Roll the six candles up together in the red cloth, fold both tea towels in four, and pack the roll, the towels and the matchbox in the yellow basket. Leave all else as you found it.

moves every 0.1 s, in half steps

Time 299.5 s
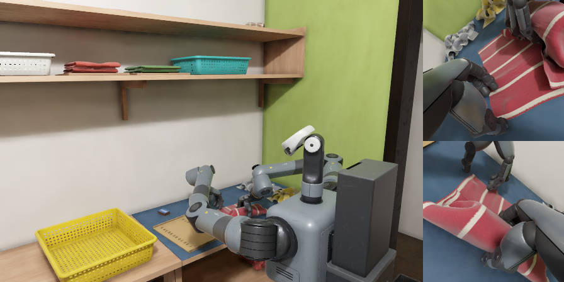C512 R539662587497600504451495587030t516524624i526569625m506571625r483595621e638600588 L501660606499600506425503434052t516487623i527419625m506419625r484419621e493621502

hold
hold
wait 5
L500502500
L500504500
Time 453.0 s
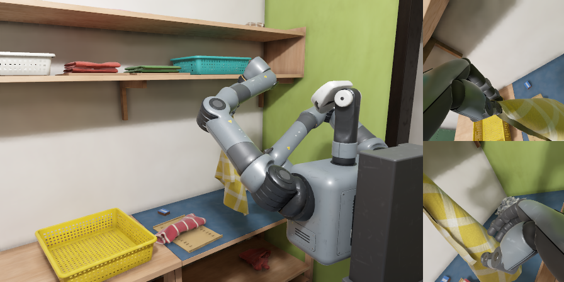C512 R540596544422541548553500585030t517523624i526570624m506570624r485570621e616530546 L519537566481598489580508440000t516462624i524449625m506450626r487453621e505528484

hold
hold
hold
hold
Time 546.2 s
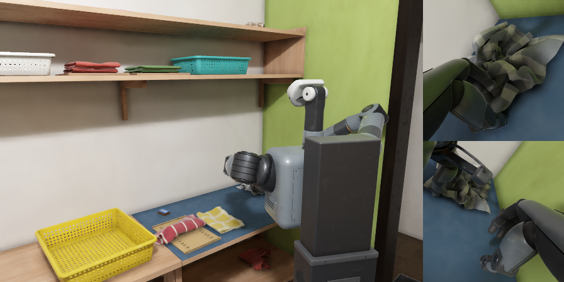C512 R611642645499600505486494599040t517518623i526574624m506575624r485576621e674543576 L567662670501600500525500403028t516479625i525434625m506436625r486435621e526595570

L496510507t501490499i499506500m500505500r500504500
L496510507i499506500m500505500r500504500
L497510505t500494500i499506500m500505500r500504500
L497510505t500494500i499506500m500505500r500504500
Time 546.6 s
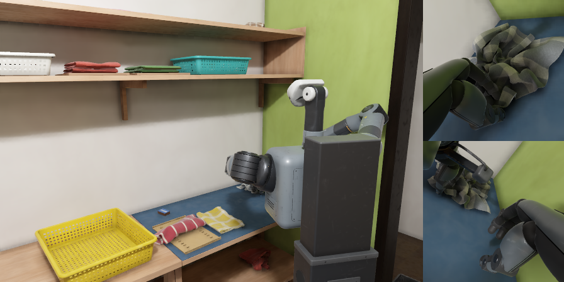C512 R611642645499600505486495599040t517518623i526574624m506575624r485576621e674543576 L567662671501600500525500403012t517470624i525441625m506442625r486440621e528595570

L497510505499500502500t500494500i499506500m500505500r500504500
L496510503t500493500i499507500m500505500r500504500
Lt500491499i499507499m500506500r500504500
Lt500491499i499508498m500506500r500504500
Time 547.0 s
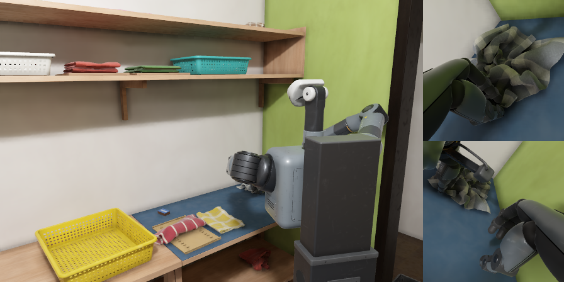C512 R611642645499600505486495599040t517518623i526574624m506575624r485576621e674543576 L567662672500600500525500403003t517467625i524447626m506447625r487445621e529595570

Lt500490499m500502499r500504500
Lt501491498m500503499r501507500
Lt502482494i499508497m500506497
Lt503475491i499513495m500509496
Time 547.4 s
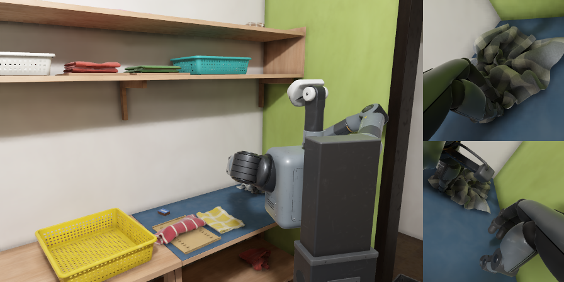C512 R611642645499600505486495599040t517518623i526574624m506575624r485576621e674543576 L567662672500600500525500403000t516465625i524450625m506448626r487452621e529595570

Lt503473490i499514494m500510496r500501500
Li499514494
hold
Lm500509495
L500500500t503475490
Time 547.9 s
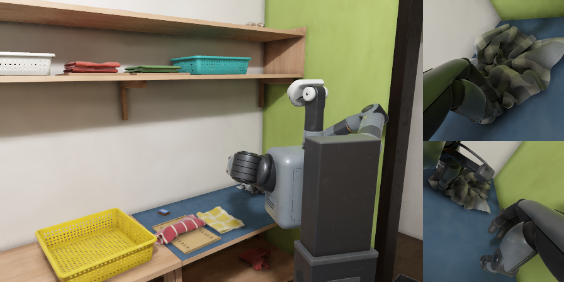C512 R611642645499600505486495599040t517518623i526574624m506575624r485576621e674543576 L567661672500600500525500403000t516464625i524450625m506449626r487453621e529595570

L497494496t503476491
L494488490502498501500i499513494m500507496
L495480477504496502500t504477492i499512495m500506497
L496474466506496501500t504478492
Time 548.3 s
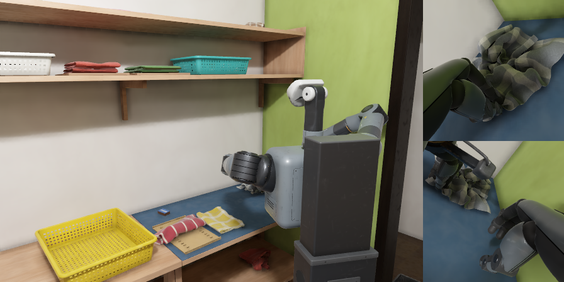C512 R611642645499600505486495599040t517518623i526574624m506575624r485576621e674543576 L566658669499600502527502404000t515463625i524450625m506451625r487453621e523593570

L497472460506498501500
L495476459506498501500
L492478461506496501500
L487482461504494502500e459486491
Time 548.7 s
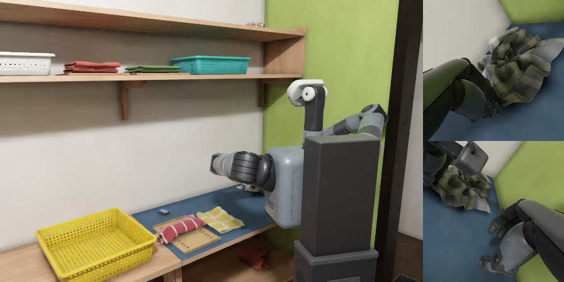C512 R611642645499600505486495599040t517518623i526574624m506575624r485576621e674543576 L565653661498600507529507404000t515463625i524450625m506451625r487453621e511592568

L484482462504494502500
L482484463505494503500
L477486462505494503500
L480488466504494502500
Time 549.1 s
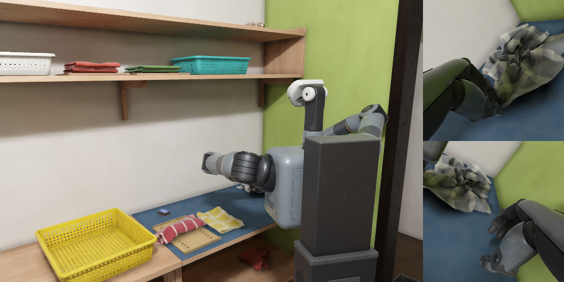C512 R611642645499600505486495599040t517518623i526574624m506575624r485576621e674543576 L560649652495599511533512407000t515463625i524450625m506451625r487453621e503590565

L487490474502496501500
L493494484502498501500
hold
hold
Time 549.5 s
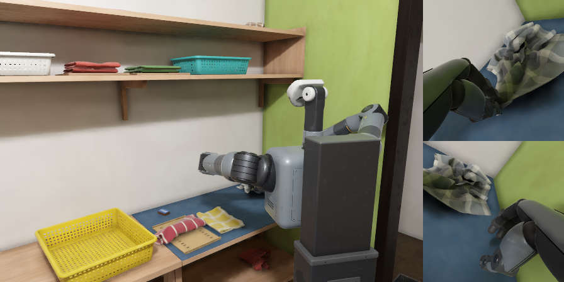C512 R611642645499600505486495599040t517518623i526574624m506575624r485576621e674543576 L559648649495599513535514407000t515463625i524450625m506451625r487453621e499589563

L500500500
hold
hold
hold
R499500502500498500500 L499500497500498500500
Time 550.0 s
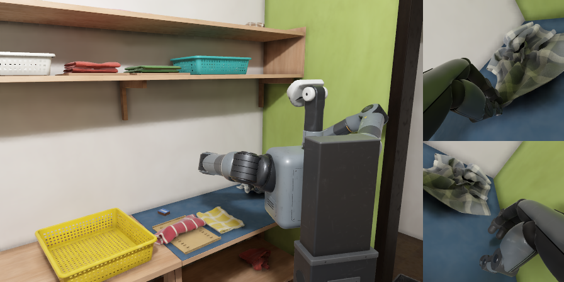C512 R611642645499600505485495599040t517518623i526574624m506575624r485576621e674543576 L559648649495599512535514407000t515463625i524450625m506451625r487453621e499589563

R495500504500496500500 L497500496
R492502510500496500500 L496502491500498500500
R488504514500496500500 L492502486
R484506516498496499500 L489504483500498500500
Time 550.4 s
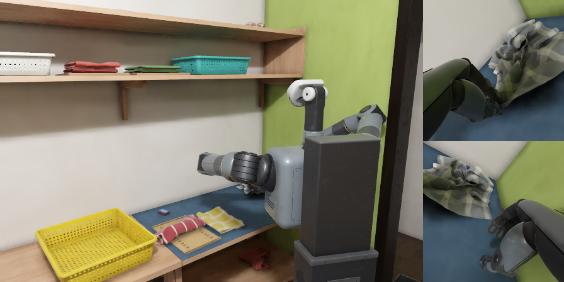C512 R609643648499600505482495598040t517518623i526574624m506575624r485576621e673544578 L557648647495599512536514408000t515463625i524450625m506451625r487453621e498590562

R482506520500496500500 L488504480
R481506522500496500500 L489504478500498500500
R480508523500496500500 L487504477
R478508524500496500500 L487504474500498500500
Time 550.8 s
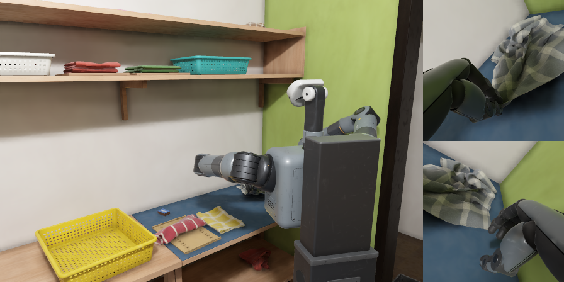C512 R605644653499600504479496598040t517518623i526574624m506575624r485576621e668546581 L555649642494599513537514408000t515463625i524450625m506451625r487453621e494590560

R478508524500496500500 L487504474500498500500e482494490
R478506524500496500500 L486504476500498500500
R479506525500496500500 L486504476498498499500
R483508523500496500500 L487504477498498499500
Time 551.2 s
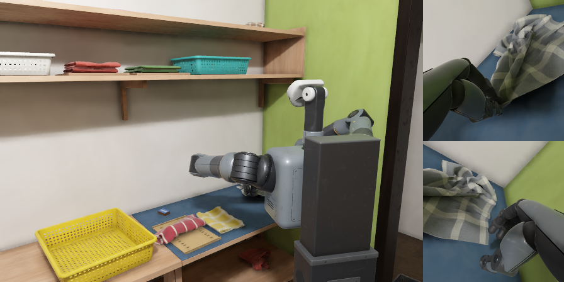C512 R600646658499600504476496597040t517518623i526574624m506575624r485576621e664549585 L552650637495599512539513409000t515463625i524450625m506451625r487453621e490590557

R482506520500496500500 L489504478500498500500
R483506518500496500500 L492504482499498502500
R487504516500496500500 L492502486499498502500
R492502510500496500500 L494502490500498500500
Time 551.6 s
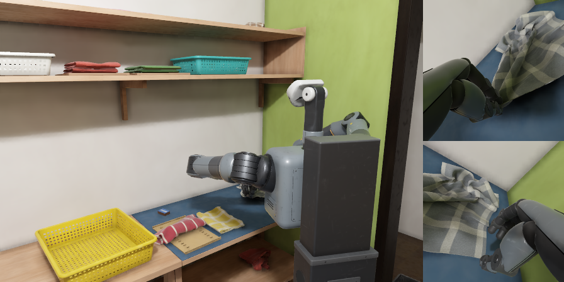C512 R597647662499600503473497596040t517518623i526574624m506575624r485576621e661553587 L550651633494599512540513409000t515463625i524450625m506451625r487453621e487590555

R494502506500496500500 L497502494500496500500
L497500496500498500500
hold
hold
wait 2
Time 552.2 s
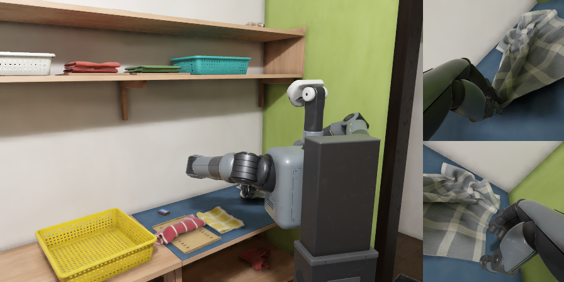C512 R596648662499600503472497596040t517518623i526574624m506575624r485576621e660554587 L549651633494599512541514410000t515463625i524450625m506451625r487453621e487591555

hold
R500504500500496500500t500496500i500504500m500504500r500504500
R499512502500494500500
R499522502497494501500
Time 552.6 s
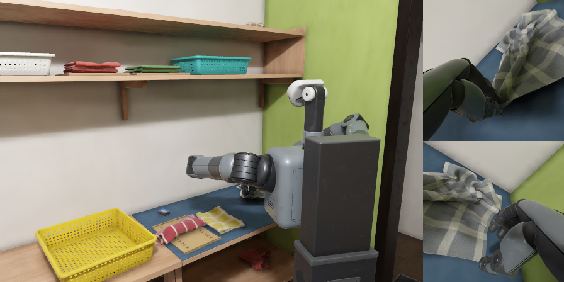C512 R596649663499600503469497595046t517515623i526578624m506579624r485579621e661555588 L549651633494599512541514410000t515463625i524450625m506451625r487453621e487591555

R496528503497492501500
R496532503500492500500i500501500
R496534503500492500500
R496534503498492499500
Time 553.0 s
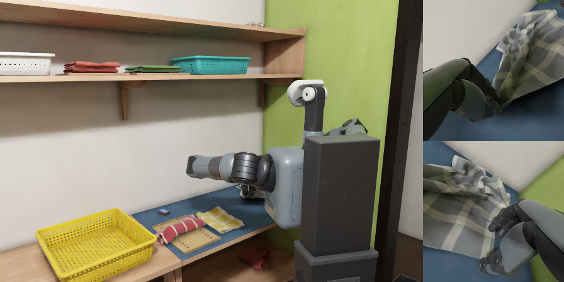C512 R595657663499600502463498593048t517515623i526579624m506579624r485579621e660560589 L549651633494599512541514410000t515463625i524450625m506451625r487453621e487591555

R498530504498494499500
R497524501500494500500
R497516501500494500500
hold
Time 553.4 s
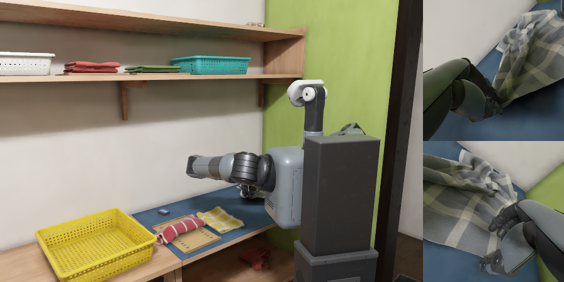C512 R595661664500600501459499591048t517514623i526579624m506579624r485579621e660565590 L549651633494599512541513410000t515463625i524450625m506451625r487453621e487591555

R500502500500498500500
hold
hold
hold
R501502498
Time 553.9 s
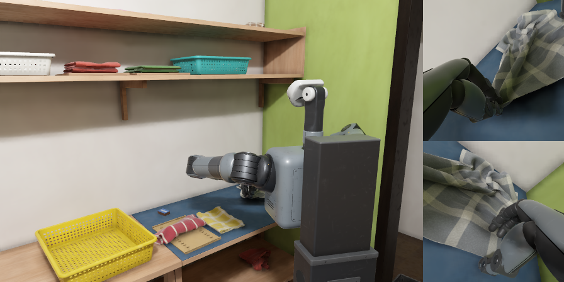C512 R595661664500600501459499591048t517514623i526579624m506579624r485579621e660566590 L549651633494599512541513410000t515463625i524450625m506451625r487453621e487591555

R501506498
R500508500
R500508500
R500508500
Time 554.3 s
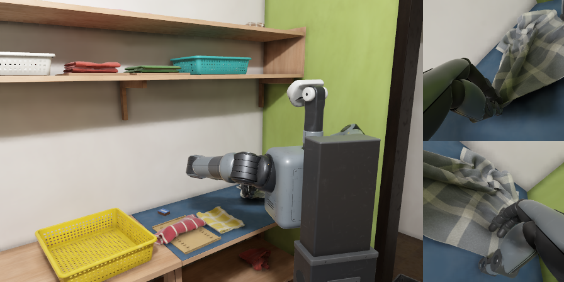C512 R595663664499600501459499591048t517514623i526579624m506579624r485579621e659566590 L549651633494599512541514410000t515463625i524450625m506451625r487453621e487591555

R501510498
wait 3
Rm500501501
R500512500498500499500t501500501
hold
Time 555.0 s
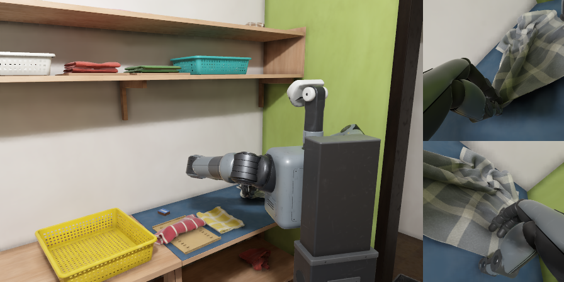C512 R595663664500600500459499591048t516514623i526579624m506578624r485579621e659567590 L549651633494599512541514410000t515463625i524450625m506451625r487453621e487591555

R501510498498500499500
Rt501501500
R501512498m500502501
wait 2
Rt500505500i500495500m500496500r500495500
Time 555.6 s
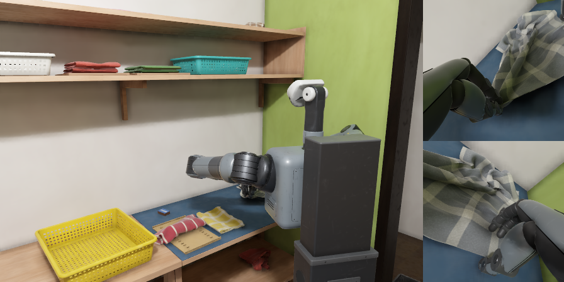C512 R595663664500600500459500591048t517514624i526579624m506578624r485579621e659567590 L549651633494599512541514410000t515463625i524450625m506451625r487453621e487591555

R499510502m500495500
R500510504r500495500
R500510504t500506500i500496500m500495500r500495500
R498510504i500496500m500495500r500495500
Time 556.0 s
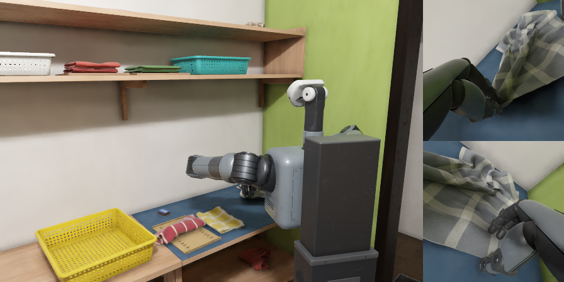C512 R595662665500600500459500591043t516515624i526573624m506575624r485573621e659568591 L549651633494599512541514410000t515463625i524450625m506451625r487453621e487591555

R498510504i500496500m500495500r500495500
R497510505t501507499i500496500m500495500r500495500
R497510505i500496500m500495500r500495500
R499510506t501507499i500496500m500495500r500495500
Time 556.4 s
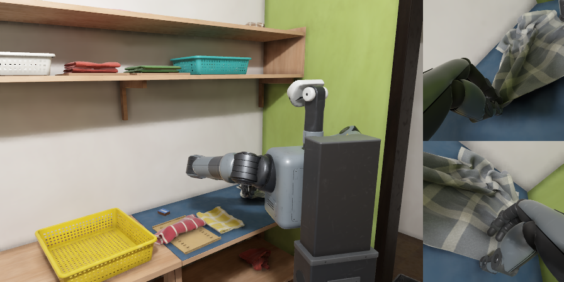C512 R594663666500600500459500591034t516518624i525568624m506570624r486567621e658569591 L549651633494599512541514410000t515463625i524450625m506451625r487453621e487591555

R500510504t500506500i500496500m500496500r500495500
R498510504i500497500m500496500r500495500
R500510504t500506500i500496500m500496500r500495500
R499510506t501508499i500496500m500496500r500495500
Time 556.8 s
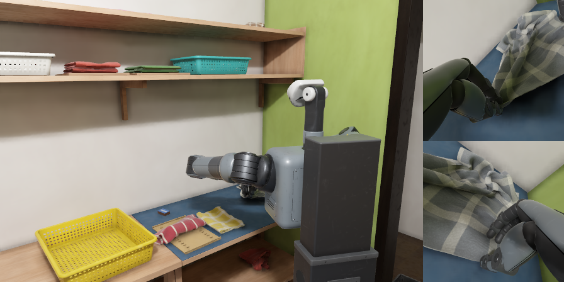C512 R593662667500600500459500591030t516518624i525564624m506565624r486560621e658570591 L549651633494599512541514410000t515463625i524450625m506451625r487453621e487591555

R498510508i500496500m500496500r500495500
R498510508t501509499i500496500m500496500r500495500
R499510506t501508500i500496501m500496501r500495500
R500510504i500497501m500496501r500495500
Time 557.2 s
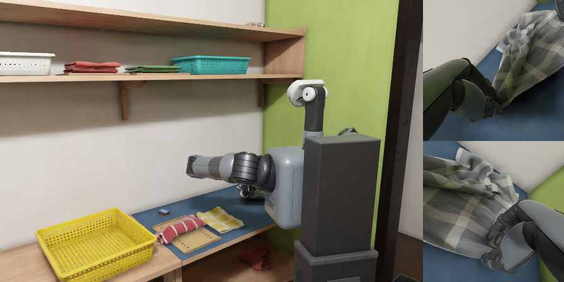C512 R593663668500600500459500591021t516522624i525559624m506560624r487555621e657571591 L549651633494599512541514410000t515463625i524450625m506451625r487453621e487591555

Rt500508500i500496500m500496500r500495500
Rt500508500i499494500m500495500r500495500
Rt500509499m500495500
Rt500511499i499493499m500495500
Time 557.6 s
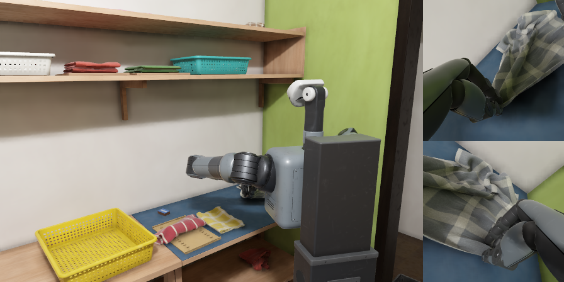C512 R593662668500600500459500591009t516529624i524554626m506554625r487549621e657571591 L549651633494599512541514410000t515463625i524450625m506451625r487453621e487591555

Rt500509499m500494500
R503510499t500509499m500499499
Rt500507499i500498499 L502500501
Rt501505499i500497499m500498499
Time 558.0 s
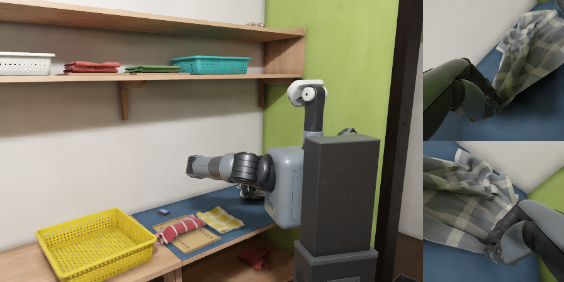C512 R592662669500600500459500591000t516535624i524550625m506552624r487548621e657571592 L549651633494599512541514410000t515463625i524450625m506451625r487453621e487591555

Rt501513496i499492497m500495499
R500502500t502520493i499488495m500493498
R503504499t503522491i499486494m500493497
R503508499t503522492
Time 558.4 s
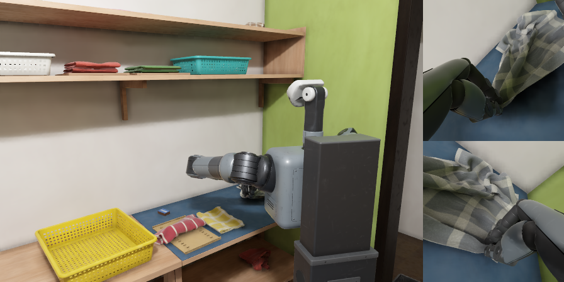C512 R592662669500600500459500591000t516536624i524550625m506550625r487548621e657571591 L550651633494599512541514410000t515463625i524450625m506451625r487453621e487591555

R504506497t503521492i499487494
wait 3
Rt503520493
hold
Ri499487495
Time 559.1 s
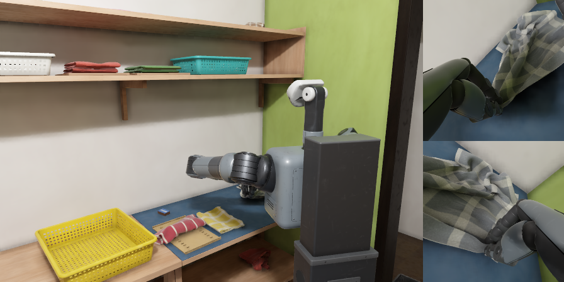C512 R593662668500600500459500591000t516536624i524551625m506550625r487548621e657571591 L550651633494599512541514410000t515463625i524450625m506451625r487453621e487591555

hold
R503504499
R504500497i499487494
R506492494502500501500
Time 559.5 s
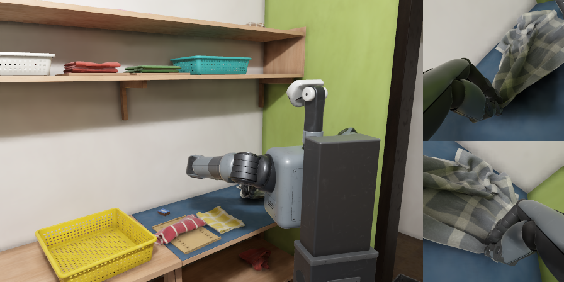C512 R593662668500600500459500591000t516536624i524550625m506550624r487548621e657571591 L549651633494599512541514410000t515463625i524450625m506451625r487453621e487591555

R505482491505500503500
R504474489508500502500
R504472489506498501500
R504474489505498503500
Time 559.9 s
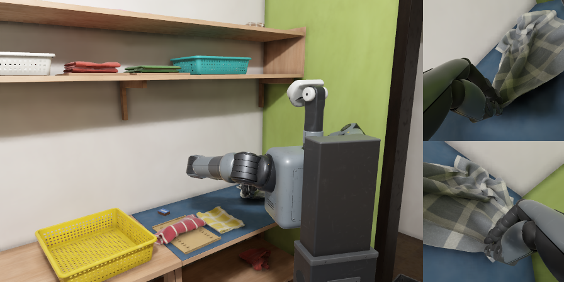C512 R594658666498600504459495591000t516537624i524551625m506550625r487548621e660565590 L550651633494599512541514410000t515463625i524450625m506451625r487453621e487591555

R504474489505500503500
R504476489505500503500
R503480490504500502500
R502486492502500501500
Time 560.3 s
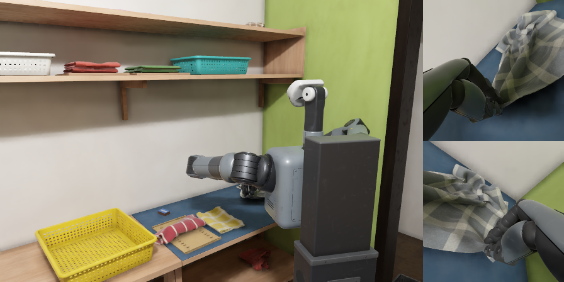C512 R595653664496600508459491591000t516537624i524551625m506550625r487548621e662560588 L550651633494599512541513410000t515463625i524450625m506451625r487453621e487591555

hold
R500498500
hold
hold
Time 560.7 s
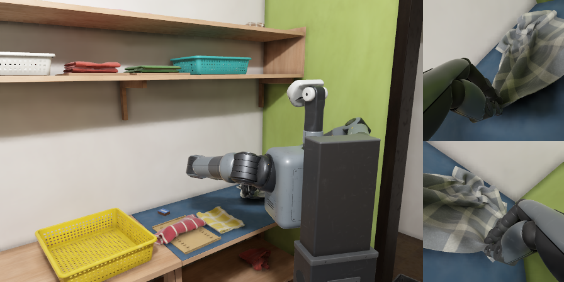C512 R595652664496600508459491591000t516537624i524551625m506550625r487548621e663559588 L550651633494599512541513410000t515463625i524450625m506451625r487453621e487591555

R500494496503500499500 L500496496
R501488494504502500500 L499490493502500501500
R500480491504502502500 L500480488
R503472486504502502500e508472489 L502472483502500501500
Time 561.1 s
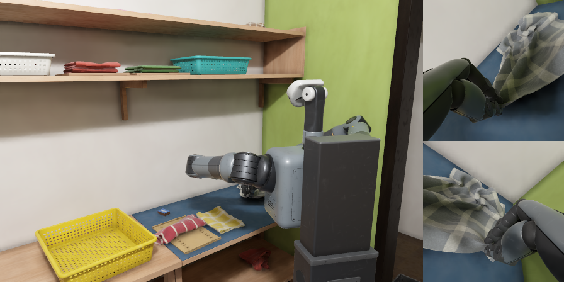C512 R595649663495599510459489591000t516537624i524551625m506550625r487548621e663556587 L550649631494599513541514410000t515463625i524450625m506451625r487453621e486590554

R505462482 L503464479
R504456480504502502500 L503456474502500501500
R504450477504502502500 L504450472
R506446473 L503448470e488476493
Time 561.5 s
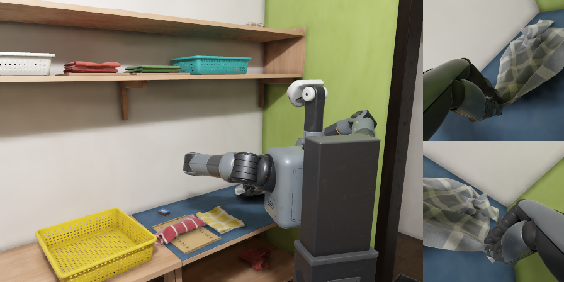C512 R596641659494599513461486591000t516537624i524551625m506550625r487548621e667549583 L550641627493599514541516410000t515463625i524450625m506451625r487453621e483587553

R505442471502502501500 L504444468502500501500e486470492
R505440471502502501500 L503440465
R505438471502500501500 L503438465
R506436469502500501500 L505438466
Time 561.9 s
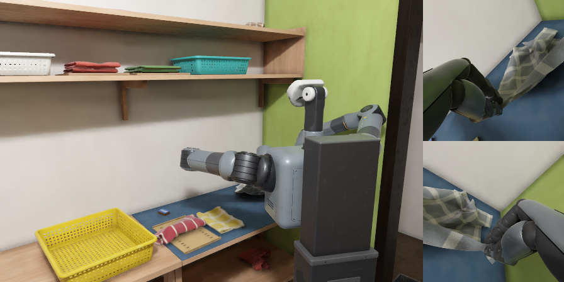C512 R597627652494599515462483591000t516537624i524551625m506550625r487548621e674543577 L551627619493599515541517410000t515463625i524450625m506451625r487453621e481581551

R506438469 L504438468
R503440470501502498500 L504440468e495472497
R503442470 L504442468502498501500e495468497
R503442470500500500500 L503442470
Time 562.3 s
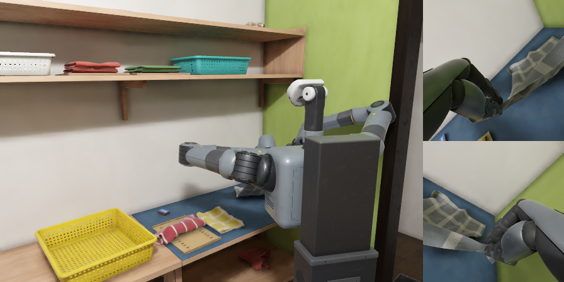C512 R598613646494598517463482591000t516537624i524551625m506550625r487548621e680538570 L552613612493598516541518411000t515463625i524450625m506451625r487453621e479575550

R506442469e523486467 L505442471499500502500
R505442471e520484468 L505442471
R505444471e521490470 L505444471
R505444471e522494473 L504444472
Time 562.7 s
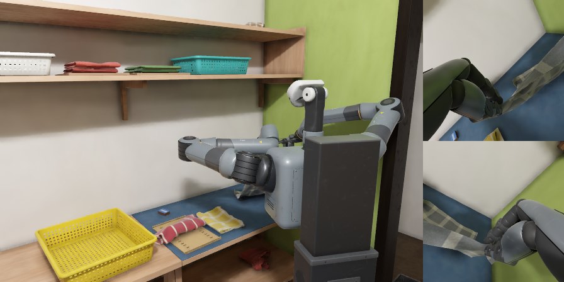C512 R599602640494598517463482591000t516537624i524551625m506550625r487548621e684536563 L553602606492598516541518410000t515463625i524450625m506451625r487453621e479569550

R506444473e519496474 L506444473e501452494
R506446472e519496474 L507446474e501432485
R508446473e518498476 L507446474e503424481
R508446473e515498476 L509446475e505428478
